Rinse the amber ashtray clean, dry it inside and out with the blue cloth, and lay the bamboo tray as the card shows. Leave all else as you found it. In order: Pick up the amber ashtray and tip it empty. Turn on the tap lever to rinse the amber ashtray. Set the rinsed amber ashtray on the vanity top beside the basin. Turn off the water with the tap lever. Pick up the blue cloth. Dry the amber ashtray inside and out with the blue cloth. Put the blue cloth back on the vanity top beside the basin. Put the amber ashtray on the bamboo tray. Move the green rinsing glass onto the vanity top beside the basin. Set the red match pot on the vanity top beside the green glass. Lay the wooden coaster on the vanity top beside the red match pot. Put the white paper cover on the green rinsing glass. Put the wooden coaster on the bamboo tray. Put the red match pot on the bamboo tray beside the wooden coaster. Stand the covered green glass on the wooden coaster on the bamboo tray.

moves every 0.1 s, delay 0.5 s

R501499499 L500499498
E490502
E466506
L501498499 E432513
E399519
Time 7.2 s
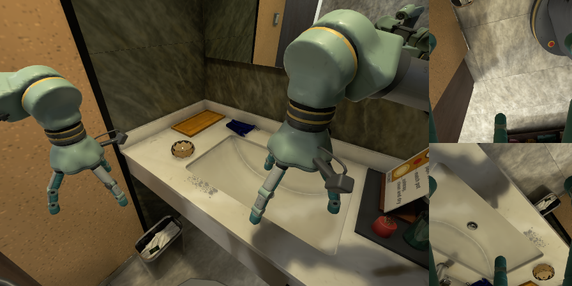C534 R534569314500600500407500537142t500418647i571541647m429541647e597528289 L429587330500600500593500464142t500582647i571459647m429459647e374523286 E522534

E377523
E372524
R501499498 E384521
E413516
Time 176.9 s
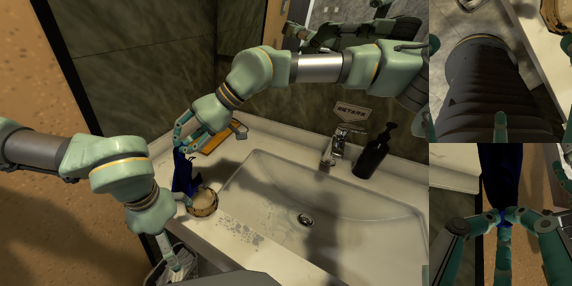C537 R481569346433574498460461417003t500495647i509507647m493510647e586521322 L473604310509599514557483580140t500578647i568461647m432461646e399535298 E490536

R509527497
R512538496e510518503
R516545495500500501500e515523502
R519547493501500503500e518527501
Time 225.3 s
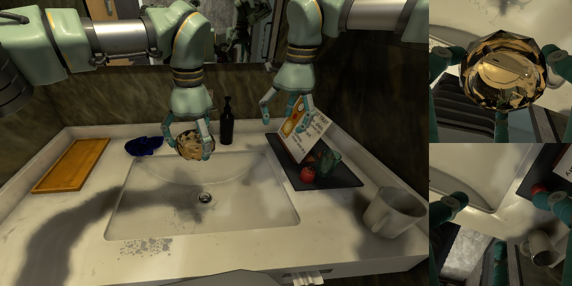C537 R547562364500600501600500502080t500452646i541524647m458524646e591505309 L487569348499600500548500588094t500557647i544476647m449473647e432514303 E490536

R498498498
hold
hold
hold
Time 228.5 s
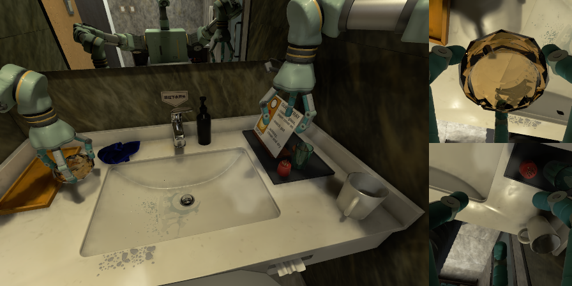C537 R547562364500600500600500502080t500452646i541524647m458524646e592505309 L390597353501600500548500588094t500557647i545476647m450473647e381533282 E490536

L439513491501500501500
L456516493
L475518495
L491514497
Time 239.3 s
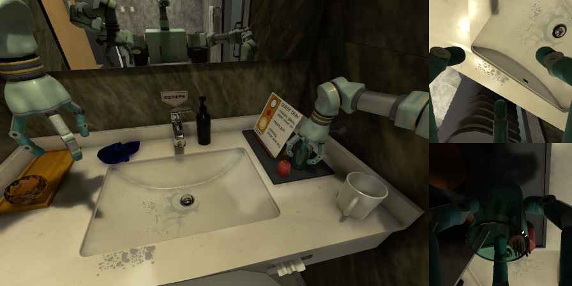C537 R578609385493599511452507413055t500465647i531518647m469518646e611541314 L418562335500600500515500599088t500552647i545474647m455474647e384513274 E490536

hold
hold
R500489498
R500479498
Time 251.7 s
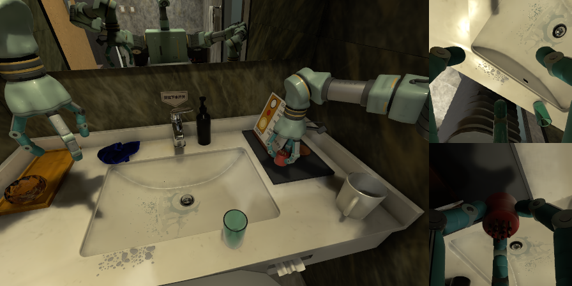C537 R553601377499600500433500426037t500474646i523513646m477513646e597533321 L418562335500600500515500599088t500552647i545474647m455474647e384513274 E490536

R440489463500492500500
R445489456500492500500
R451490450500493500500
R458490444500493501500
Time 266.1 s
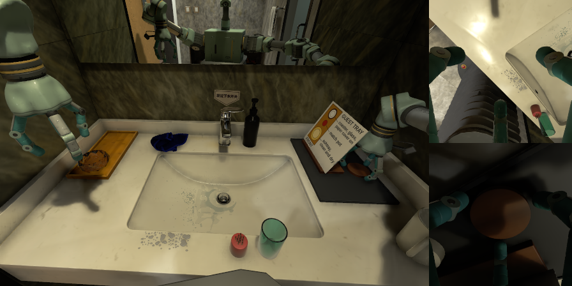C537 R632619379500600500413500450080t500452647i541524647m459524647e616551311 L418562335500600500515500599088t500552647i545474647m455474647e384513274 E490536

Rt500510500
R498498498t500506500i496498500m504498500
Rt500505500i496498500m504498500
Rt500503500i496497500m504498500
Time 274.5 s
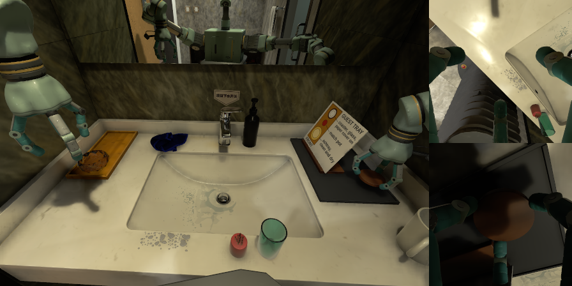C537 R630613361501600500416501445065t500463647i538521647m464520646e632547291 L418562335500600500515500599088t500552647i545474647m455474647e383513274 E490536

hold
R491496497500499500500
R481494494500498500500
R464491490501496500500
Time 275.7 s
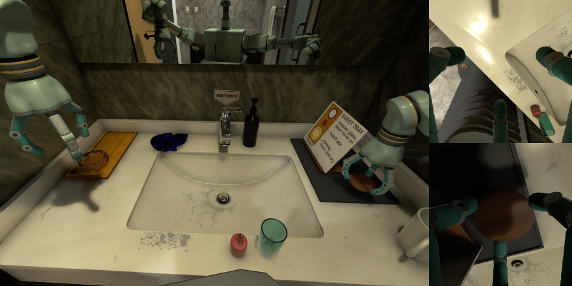C537 R611609354500600501420501440065t500463647i539521647m464521646e634547287 L418562335500600500515500599088t500552647i545474647m455474647e384513274 E490536

R429495494500493501500
R428496496500493500500
R429496497500493500500e462488541
R429497497500493500500e458488541
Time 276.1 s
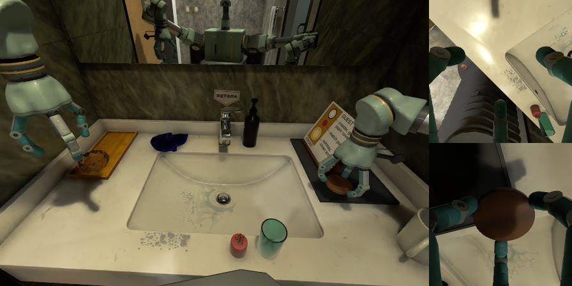C537 R588606350500600501425501434065t500463647i539521646m464521646e630544293 L418563335500600500515500599088t500552647i545474647m455474647e384513274 E490536

R429497496500493501500
R429497493500493501500
R429497490500493501500m507495498
R430498487500493501500
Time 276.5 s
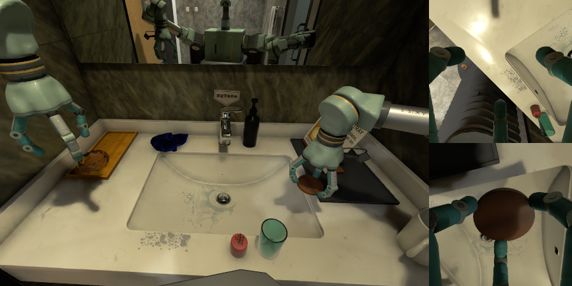C537 R565605348501600501431501428065t500463647i538521646m464521646e620540304 L418563335500600500515500599088t500552647i545474647m455474647e384513274 E490536

R431498483500493500500
R433498478500493500500
R434498474500493500500
R435499471500493501500
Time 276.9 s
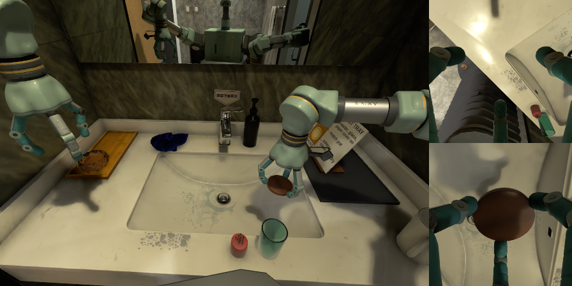C537 R543604347500600501436501423065t500463647i538521646m464521646e606537317 L418563335500600500515500599088t500552647i545474647m455474647e384513274 E490536

R437500468500493501500
R444501460500492501500
R452503452500492501500e450499511
R469507443500492501500e462503508
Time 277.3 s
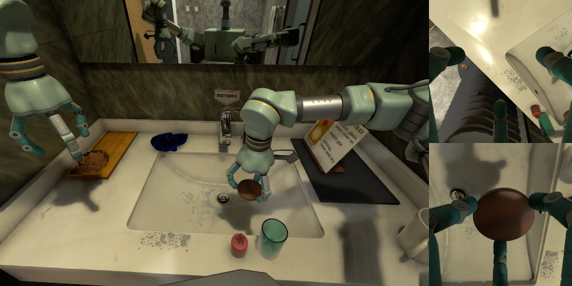C537 R521604340501600501443501418065t500463647i538521646m464520646e589536326 L419563335500600500515500599088t500552647i545474647m455474647e384513274 E490536

R485512440500493500500
R498519451500495500500
R503526468
R503530485499498501500
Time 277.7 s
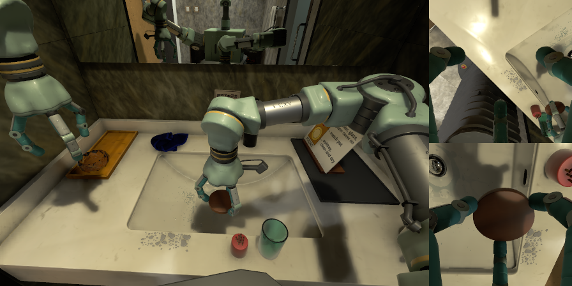C537 R502605329500600501450501414065t500463647i538521646m464520646e571536331 L419563335500600500515500599088t500552647i545474647m455474647e384513274 E490536

R502531495
R502526499
R502519500
R501512500
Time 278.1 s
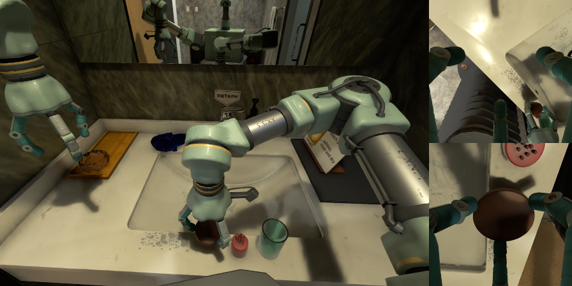C537 R498611313500600501455501410065t500463647i538521646m464520646e563539334 L419563335500600500515500599088t500552647i545474647m455474647e384513274 E490536

R501507500t500505499i493495499m506497500
Rt500502500i498498500m502499500
Rt500499500i501500500m499500500
Rt500498500i502501500m498501500
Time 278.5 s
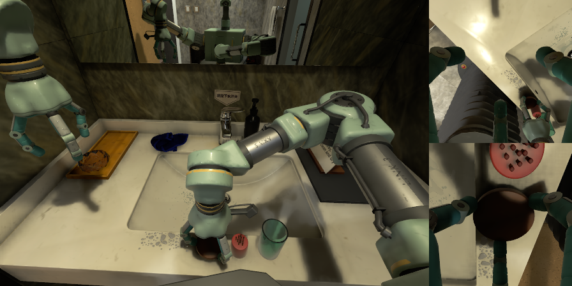C537 R498620311500600500456500410065t500463647i538521646m464520646e563546334 L419563335500600500515500599088t500552647i545474647m455474647e384513274 E490536

R501499499t500497500i503502500m497502500
Rt500496500i504502500m496502500
Rt500488500i507505500m492505500
Ri504503500m495504500
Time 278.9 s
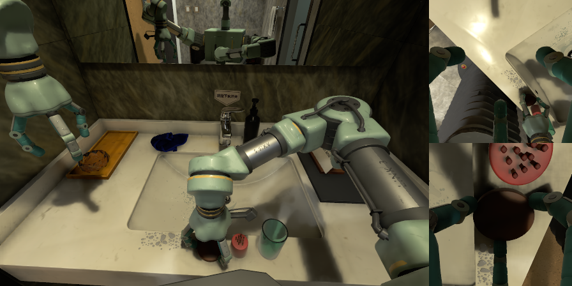C537 R498622312500600500456500410067t500462647i539521647m463521646e563548335 L419563335500600500515500599088t500552647i545474647m455474647e384513274 E490536

Ri502502500
hold
hold
hold
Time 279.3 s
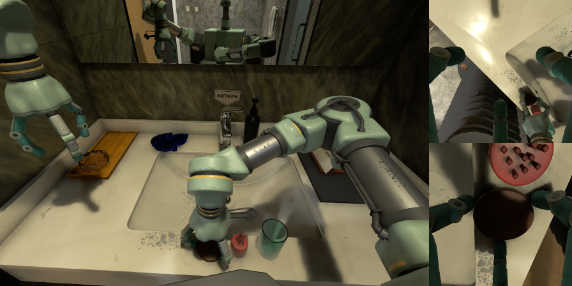C537 R498622312500600500456500410077t500456647i543524647m459523646e563548335 L419563335500600500515500599088t500552647i545474647m455474647e384513274 E490536

hold
hold
R502500500
hold
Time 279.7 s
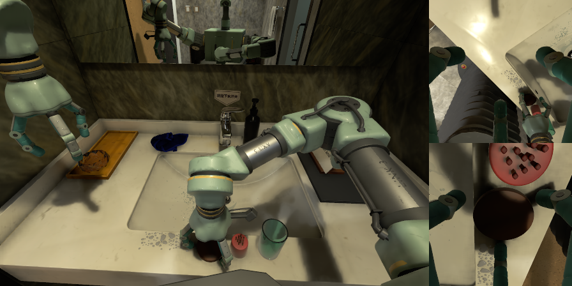C537 R498622312500600500456500410087t500449647i545526647m456526646e563548335 L419563335500600500515500599088t500552647i545474647m455474647e384513274 E490536

hold
R502499499
hold
hold
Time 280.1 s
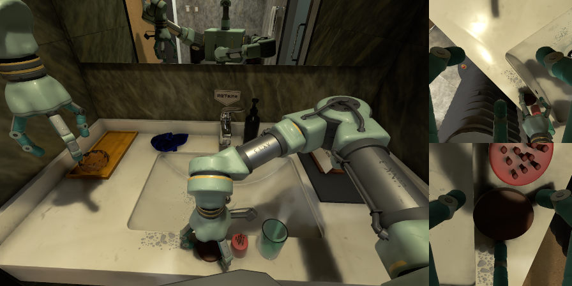C537 R498622312500600500456500410087t500449647i545526647m456526646e563548335 L419563335500600500515500599088t500552647i545474647m455474647e384513274 E490536

hold
R501491499
R501481499
R501463500500501499500
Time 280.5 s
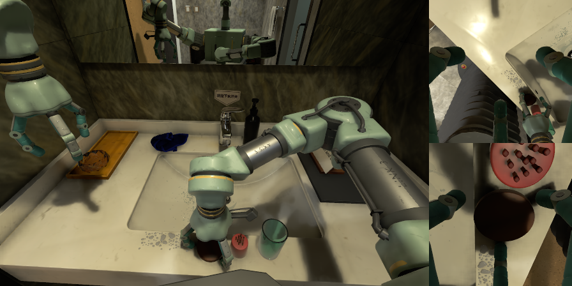C537 R499622312500600500456500410087t500449647i545526647m456526646e563548335 L419563335500600500515500599088t500552647i545474647m455474647e384513274 E490536

R501450503500502499500t500504500i496498500m504498500
R503443515500505500500t500505500
R507443527500509500500t500500499i499500500m501499500
R512448539500513500500t500504500i495497500m505497500
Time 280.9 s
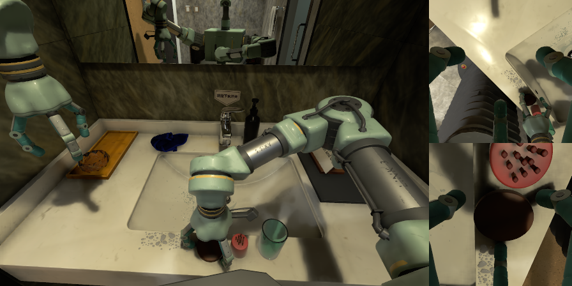C537 R499620312500600500456500410087t500449647i545526647m456526646e564547334 L419563335500600500515500599088t500552647i545474647m455474647e384513274 E490536

R517453545500515500500t500501500i498499500m501499500
R524458547500517500500t500504500i495497500m504497500
R532462546500518500500t500500499i500501500m499500500
R540465544500519500500t500499500i501500500
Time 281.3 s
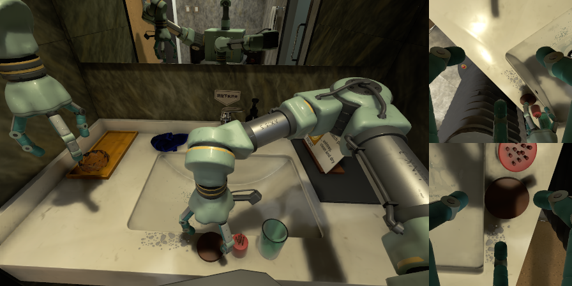C537 R500604316500600500452500412080t500452647i542524647m459524646e567536332 L419563335500600500515500599088t500552647i545474647m455474647e384513274 E490536

R545467541501520500500t500499500i501501500
R548469539501520500500
R550470537501520500500
R551470536500519500500
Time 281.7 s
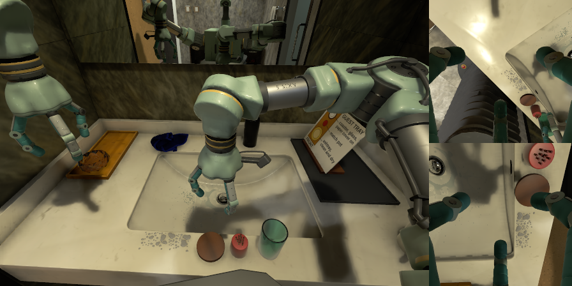C537 R506590331500600500437500422074t500455646i539522647m461522646e576528328 L419563335500600500515500599088t500552647i545474647m455474647e384513274 E490536

R552471536500519500500
R551471536500519500500
R551471536501519499500
R550471535501519499500
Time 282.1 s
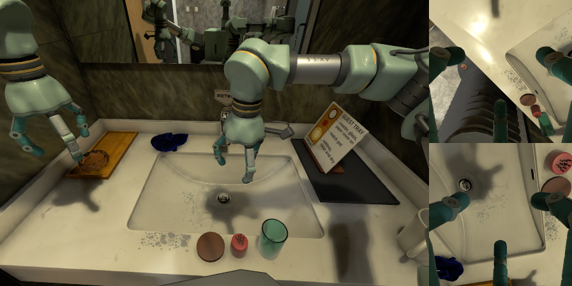C537 R520580344500600500422500438077t500453646i540523647m460523646e587523322 L419563335500600500515500599088t500552647i545474647m455474647e384513274 E490536

R548472533501519499500
R540477527500515500500
R529482520500511500500
R517489511
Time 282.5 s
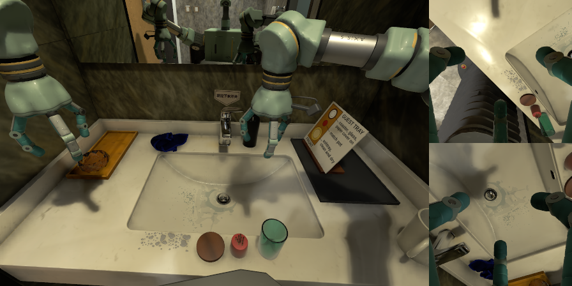C537 R537571357500600500410500456077t500453646i540523647m460523646e595520317 L418563335500600500515500599088t500552647i545474647m455474647e384513274 E490536

R507494505501503499500
hold
hold
hold
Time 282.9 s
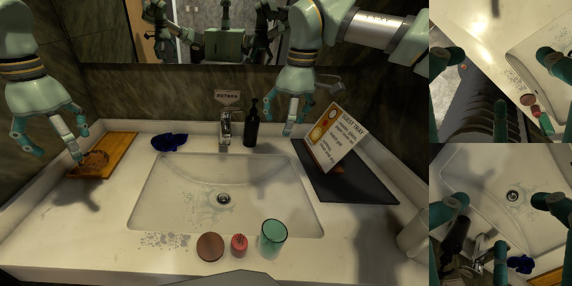C537 R550563366500600500404499473077t500453646i540523647m460523646e597517314 L418563335500600500515500599088t500552647i545474647m455474647e384513274 E490536

hold
hold
R499499498
hold
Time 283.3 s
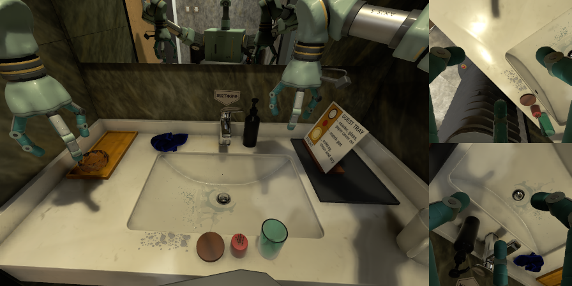C537 R552562368500600500403500476077t500453646i540523647m460523646e596516314 L419563335500600500515500599088t500552647i545474647m455474647e384513274 E490536

hold
hold
B500499501
B497495508
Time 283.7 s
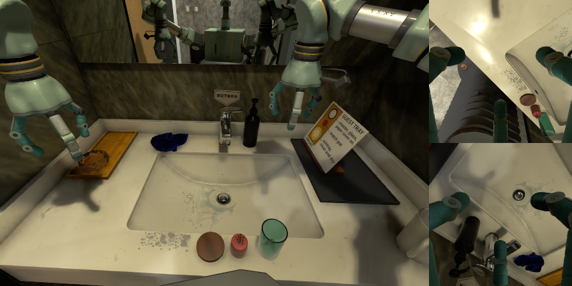C537 R552562368500600500403501476077t500453646i540523647m460523646e596516314 L419563335500600500515500599088t500552647i545474647m455474647e384513274 E490536

B493486522
B489476538
B485467552
B482459563
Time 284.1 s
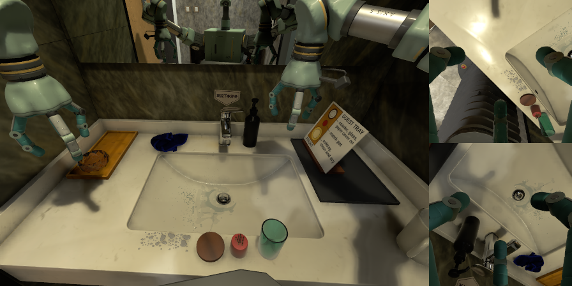C537 R552562368500600500403501476077t500453646i540523647m460523646e596516314 L419563335500600500515500599088t500552647i545474647m455474647e384513274 E490536

B480454570
B480452573
B480453573
B481456569
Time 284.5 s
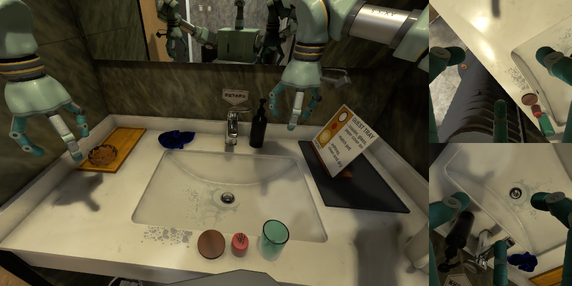C537 R553562368501600500403501476077t500453646i540523647m460523646e598516313 L419563335500600500515500599088t500552647i545474647m455474647e385513273 E490536

B483462560
B487470548
B490479534
B495489518
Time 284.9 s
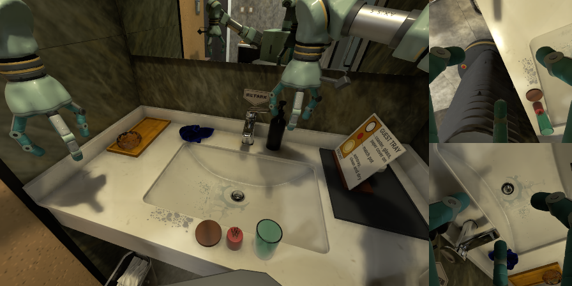C536 R552562368500600501403500476077t500453646i540523647m460523646e596516315 L418563335500600500515500599088t500552647i545474647m455474647e384513274 E490536

hold
hold
hold
hold
